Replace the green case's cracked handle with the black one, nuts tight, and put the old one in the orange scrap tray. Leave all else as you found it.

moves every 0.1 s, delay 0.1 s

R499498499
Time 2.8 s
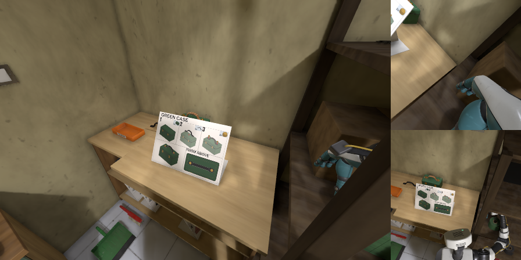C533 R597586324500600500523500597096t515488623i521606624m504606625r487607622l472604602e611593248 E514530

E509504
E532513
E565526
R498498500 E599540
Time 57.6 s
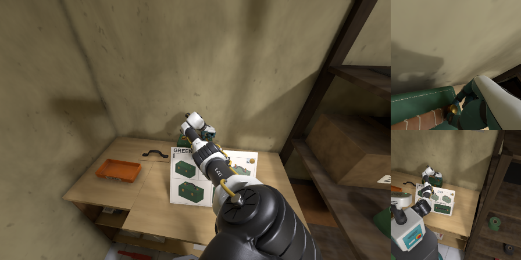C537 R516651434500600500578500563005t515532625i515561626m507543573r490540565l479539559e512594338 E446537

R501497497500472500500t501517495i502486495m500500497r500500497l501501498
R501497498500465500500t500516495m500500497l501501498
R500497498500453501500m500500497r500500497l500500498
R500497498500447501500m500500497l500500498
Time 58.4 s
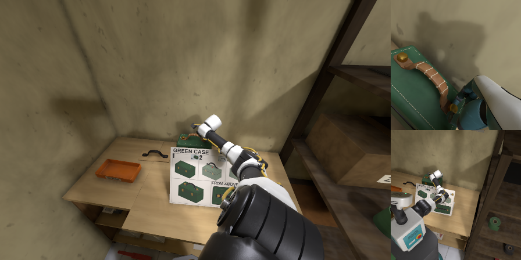C537 R515651433501600499485501599004t516534624i515562626m507544566r490541558l479540553e546596333 E446537

R500497498500466500500m500501498r500501498
R500497498500471501500
R500497498500482501500
hold
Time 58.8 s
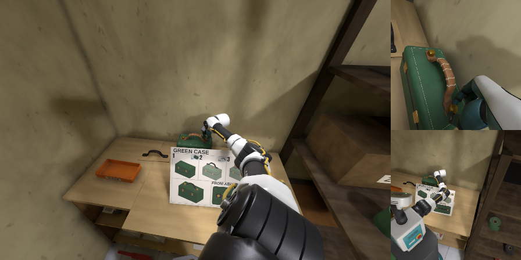C537 R516651433500600500443500583004t515534624i516562626m507544564r490542556l478541551e547590336 E446537

hold
hold
Rt500510497i501490497r500501500
R500497497500502500500t500502499i500498499r500501500
R500497497500513499500t500498500i500501500r500499500
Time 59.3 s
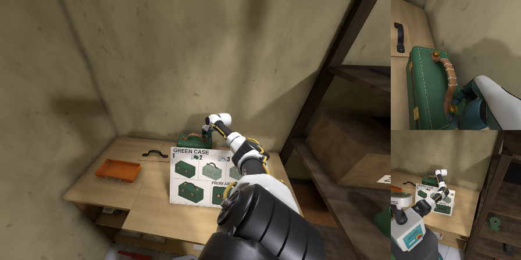C537 R516651433500600499438500579005t515533624i516562626m507544563r490542556l478541551e546589337 E446537

R500497498500524499500t500496500i500503500r500499500
R499497498501531500500t500494500i500506500m500500501r500499501l500500501
R499498498501534500500t500494500m500500502r500498503l500500503
R499498498500538500500t500497500i499503500m500498507r500499506l500499503
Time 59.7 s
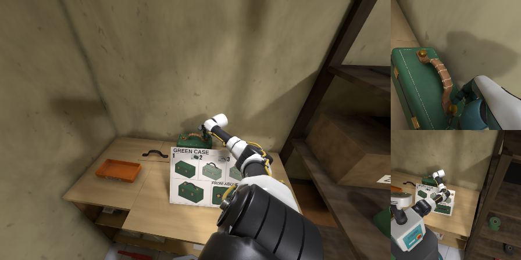C537 R516650433500600500466500594012t515528624i516566626m507544564r490542557l478541552e548592334 E446537

R499499498500542500500i499500500m500498508l501498506
R499498499500548500500m499499507r500500503
R500499499500555500500m499500502r500500502l500500503
R499498498500551500500m500501502r500500502l500500502
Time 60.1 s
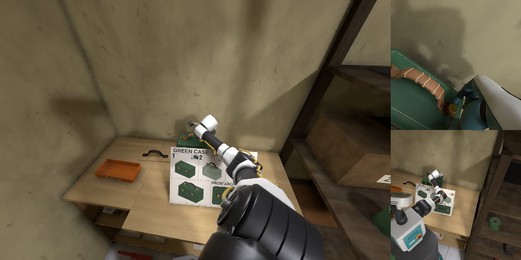C537 R516650434499600500523500597014t515526624i515568626m506542572r490540563l479539558e541599332 E446537

R498498497500540499500m500501502
R499498497500530499500r500500502
R500499497499526499500r500500502
R500499497499525499500
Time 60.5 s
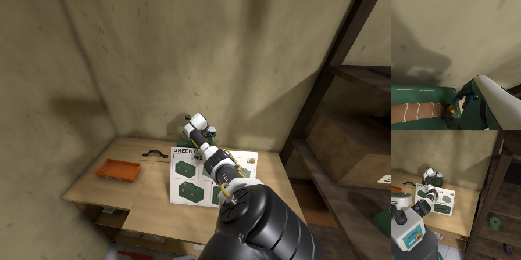C537 R516651434499600500569500572014t515526624i515568626m506543574r490540565l479539559e521599335 E446537

R499498497500517500500
hold
hold
hold
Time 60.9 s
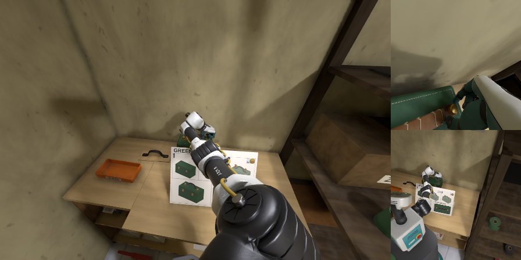C537 R516651434500600500582500558014t515526624i515568626m506543574r490540566l479539559e510591339 E446537

hold
hold
R501497497
hold
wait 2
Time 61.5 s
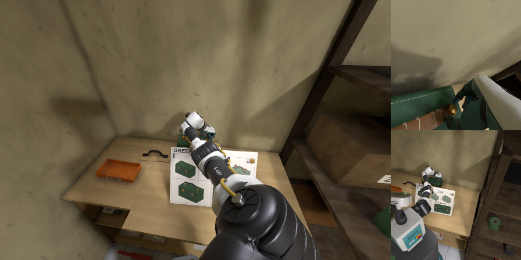C537 R516651434500600500581500558014t515526624i515568626m506543574r490540566l479539559e510592339 E446537

Rt500505500i500494500
hold
Rt500505500i500493500
R500497497500499500500t500504500i501493500
Rt501503499i501495499
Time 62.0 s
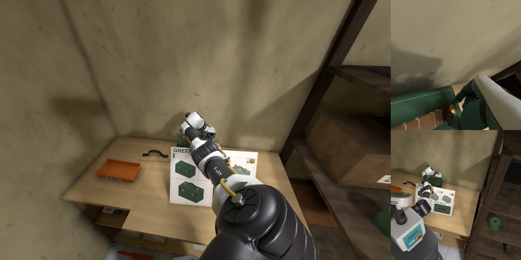C537 R516651434500600500581500558008t515530625i515562626m506543574r490540566l479539559e510592339 E446537

R501497497500498500500t501508497i502491496m500500498r500500498l500500499
R501498497500490500500t501513495i502486494m500500497r500500497l501500497
R500497497500480500500t501514496
R500497497500474500500m500500497r500500497
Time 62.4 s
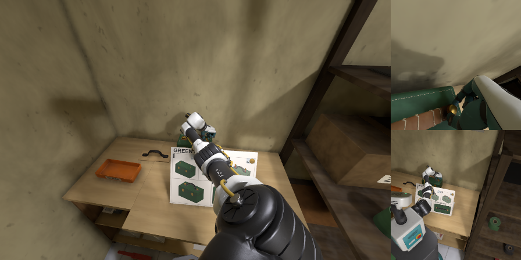C537 R516651433500600500576500565005t515532624i516560625m506544572r491540564l479539557e512594338 E446537

R500496497500472500500m500500497r500500497l501500498
R500497497500465500500m500500497l500500498
R500497497500454501500m500500497r500500497l500500498
R500497497500448501500m500500497l500500498
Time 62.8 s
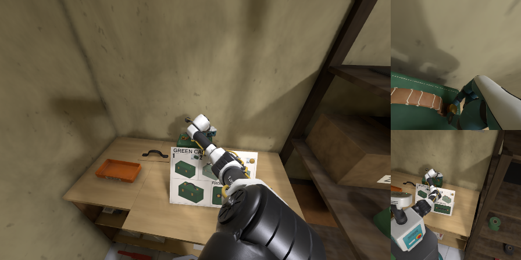C537 R516651433501600499543500590005t516533624i515561625m506544569r491540561l479539555e528601333 E446537

R500497497500449501500m500500497r499500497l500501498
R500497498500454501500
R500497498500459501500t499510497i503485495m500500497r499501498l500501498
R500497498500464501500
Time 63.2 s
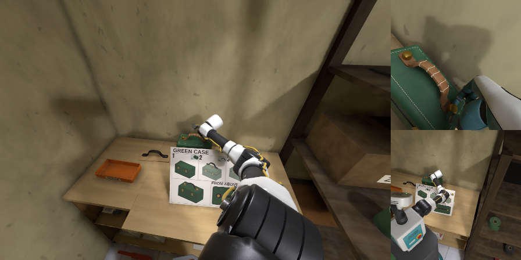C537 R515651433501600499479501598004t516534624i515562625m506544566r490540558l479540553e546596332 E446537

R500497498500466501500
R500497497500471501500i502484495m500501499r500502499l500501499
R500497497500482501500
hold
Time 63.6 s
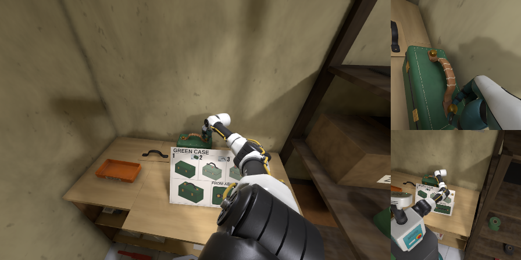C537 R516651433500600500440500580005t515533624i516562625m507544563r490542556l478541551e547590336 E446537

R500497497
hold
Rt501510497i502486496
Rt500505499i501494499
R500497497500501500500t500499500i500501500
R500497497500509500500t500497500i500502500
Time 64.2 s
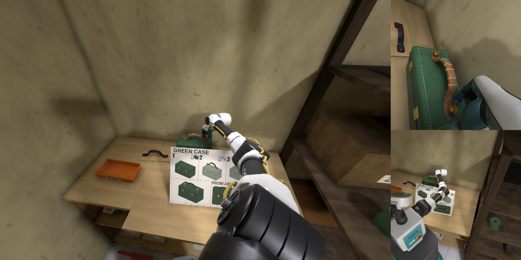C537 R516651433500600499438500579006t515533624i515562626m507545563r490542556l478541551e546589337 E446537

R500498497500521500500t500495500i500504500
R500498497501530500500i500504500
R500498497501533500500
R499498498500537500500
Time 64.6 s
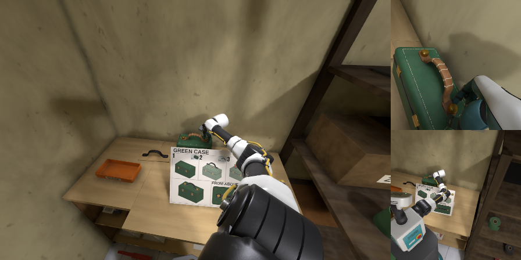C537 R516651433500600500463500593013t515528624i515567626m507545563r490542556l478541551e549592334 E446537

R499498499500541500500t500499500m500499505r500500503l500499504
R498498499500546500500m500500506r500499504l500499503
R499498499500553499500m500499505r500498507l501498506
R499498499500553499500l500500503
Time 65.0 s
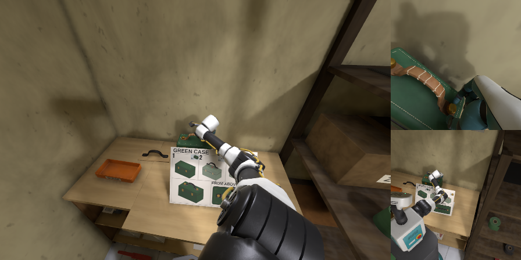C537 R516650433499600500518500598014t515527624i515568626m507544568r490542559l478540554e543598332 E446537

R498498498500544499500m500500502r500500503l500500503
R499499498500533499500t501499500m500500502r500500502l500500502
R500499497500528500500r500500502
R500498497500526500500m500500502
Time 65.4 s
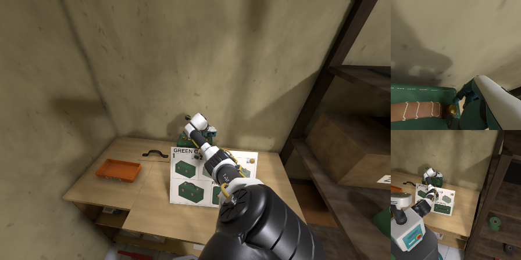C537 R516651434500600500567500574014t515527624i515568626m507544570r490541564l478540558e522599335 E446537

R500497497500519500500m500500502r500500502l501500501
hold
R500498496m499500502
Rm499500502l500499501
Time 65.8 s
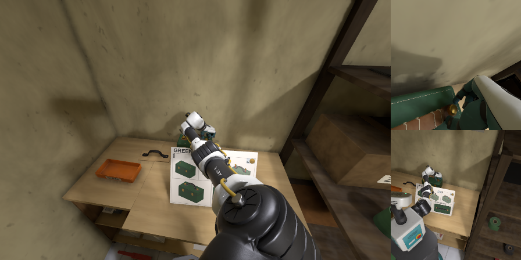C537 R516651434500600500582500558015t515526624i515568626m507544572r490541566l479540559e510592338 E446537

hold
Rt499508500i500493499
Rt500510500m500500501
Rt500504500i500493499
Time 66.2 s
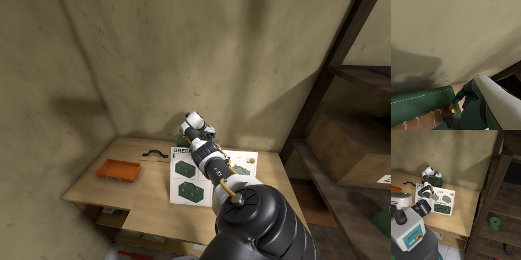C537 R516651434500600500581500558010t515530624i515565626m506543574r490541566l478539560e510592338 E446537

Rt500499500i500497500
Rt501504499i501495499r500500499
R501498497500499500500t501510497i502490497m500500497r500500497l501501498
R501498497500496500500t501515495i502486495
R501497498500487500500m500500497r500500497l501501497
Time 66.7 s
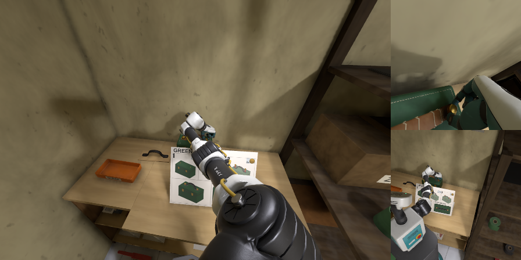C537 R516651433500600500581500559005t515532624i516561625m506544573r490541565l479539559e510592338 E446537

R501497498500479500500t501514496m500500497r500500497l501500497
R501497497500474500500i502487496m500500497r500500497
R501497497500472500500m500500497r500500497l500500498
R500497498500463500500m500500497r500500497l500500498
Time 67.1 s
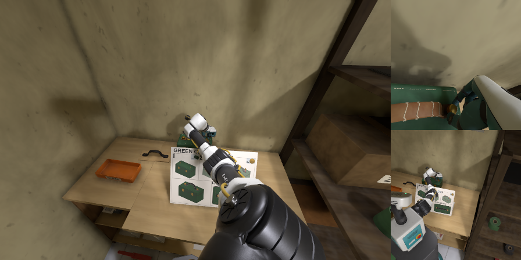C537 R516651433500600500562500579005t516533624i515561625m506544569r490540561l479539555e521599335 E446537

R500497498500451501500
R500497498500447501500i502486495m500500497r500501497l500501498
R500497497500450501500
R500498498500455501500m500500497l500501498
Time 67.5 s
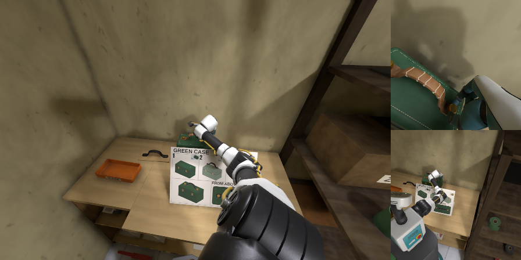C537 R516651433501600499505501600004t516534624i515562625m506544566r490541558l479540553e541599332 E446537

R500497498500460501500
R500497498500465501500t500512496m500501498r499501499l500501499
R500498498500467501500
R500497498500473501500
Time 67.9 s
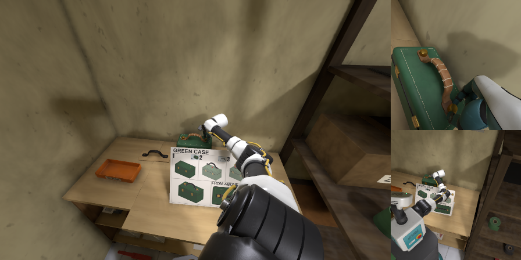C537 R516651433501600499455501589005t515534624i515562625m506544563r490542557l478541551e548592334 E446537

R500497497500484501500t500512496r500501499
hold
hold
hold
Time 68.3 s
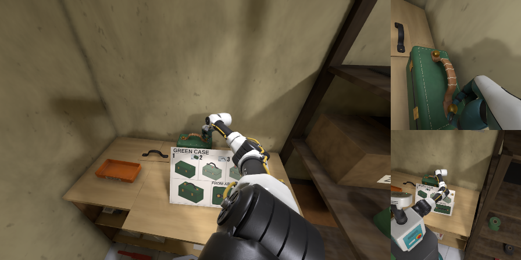C537 R516651433500600499438500579005t515534624i515562625m506545563r490543556l478542551e546589337 E446537

Rt500507498i501492498
R500498497500503500500t500501500i500499500
R500498497500513500500t500498500i500502500
R500498497500524499500t500496500i500504500
R500498497501530500500t500496500i500504500
R499498498501534500500
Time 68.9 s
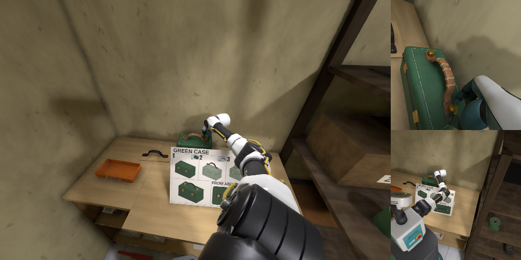C537 R516651433500600499451501587008t515532624i515565626m506545563r490543556l478542551e548591335 E446537

R499498499500538500500t500498500
R499498499500542500500t500498500m500498503r500499504l500499501
R499498499500548500500t500498500m500498505l501497503
R499498499500555499500m500499508r500497504l501498505
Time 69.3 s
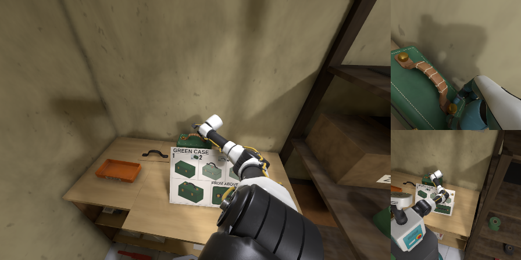C537 R516651433500600499498501600013t515528624i515567626m506544564r490542557l478541551e545597333 E446537

R499498498500551499500r500499505l500499503
R498498497500540499500m500500504r500499505l500500502
R499498497500531499500m500500502l500500502
R500498498500528500500m500500502
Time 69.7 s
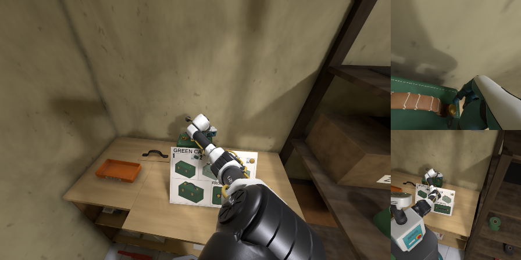C537 R516651433500600500558500581014t515527624i515568626m506543571r490540563l478539556e526600334 E446537

R500498498500525500500m500500502r500500502
R499498497499516499500l501500502
Rm500501502
R500497496m500501501
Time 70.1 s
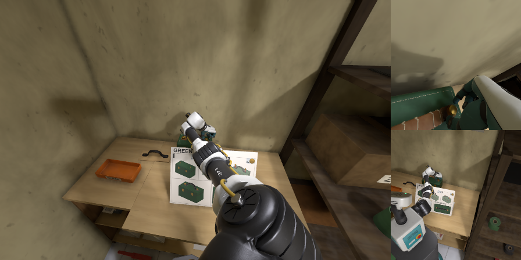C537 R516651434500600500581501558013t515527624i515568626m506543573r490540566l478539558e510591339 E446537

R502497496501500500500l500500501
hold
hold
hold
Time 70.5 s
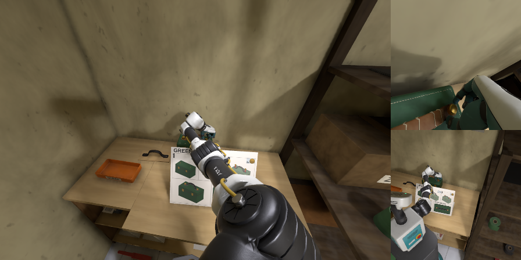C537 R516651434500600500582500558014t515527624i515568626m506544574r490540566l479539559e509592339 E446537

Rt500505500i500494500
R499497498500499500500
Ri500493500
R500497497t500504500i500494500
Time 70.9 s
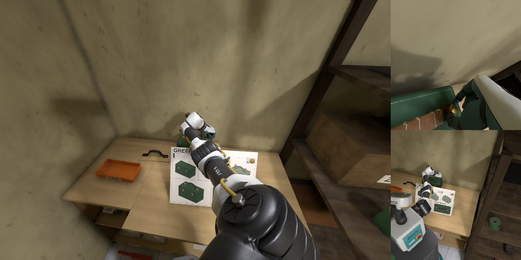C537 R516651434500600500581500558008t515531624i515563626m506544574r490540566l479539559e509591339 E446537

Rt501501500i501496499
R501497497500498500500t501507498i501491497m500500499r500500498l500500499
R501498497500490500500t501512496i502486495m500500497r500500497l501500497
R501498497500480500500t501514495i502485494
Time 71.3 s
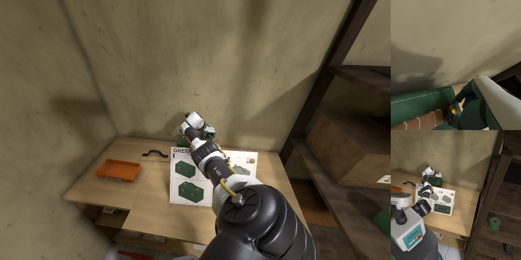C537 R516651434500600500580500560006t515532624i515561626m506544574r490540565l478539559e510592338 E446537

R501497497500474500500t501515496i503484495m500500497r500500497
R500497497500473501500t501514496m500500497r500500497l501501497
R500497498500467501500t500514496m500500497
R500497498500455501500m500500497r500500497
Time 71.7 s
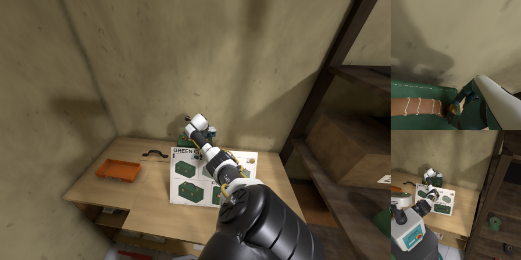C537 R516651433500600500556500583005t516533624i516561626m507544570r490540562l479540555e523600334 E446537

R500497497500448500500m500500497r500500497l500500498
R500497497500449501500
R500497497500453501500i502484494m500500497r500501497l500500498
R500497498500458501500
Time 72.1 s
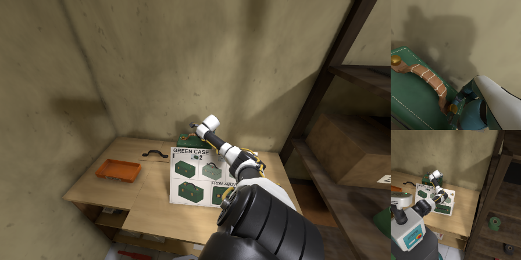C537 R515651433501600499494501600005t515533624i516561626m507544567r490540559l479540553e543598332 E446537

R500497498500463501500m500500497l500501499
R500497498500466501500
R500497497500470501500m500501498r499501499l500501499
R500497497500481501500
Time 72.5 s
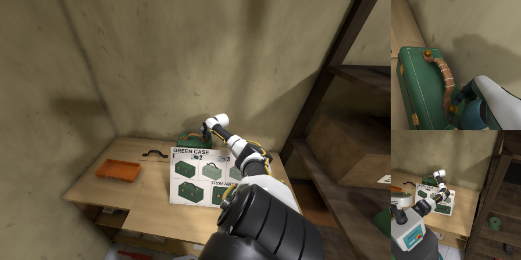C537 R515651433500600500447500585005t515533624i516561626m507544564r490541557l479541552e548591335 E446537

hold
Rt501513496r500502499l500501500
R500497497
Rt501512496
Rt500506498i501492498r500499500
Rt500499500i500501500l500499500
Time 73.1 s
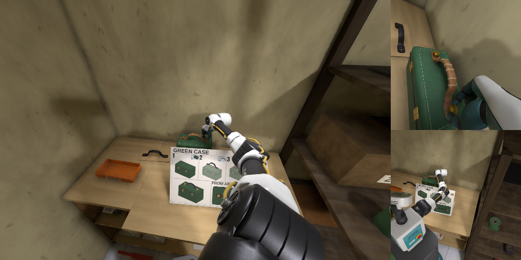C537 R515651433500600500438500578005t515533624i516561626m507545563r490543556l478542551e546589337 E446537

R500497497500508499500t500498500i500503500
R500498497500519499500t500496500i500504500
R500498497501528500500t500494500i499506499m500499503r500499502l501499502
R500498498501531500500t500496500i499504499m500498504r500499506l501498503
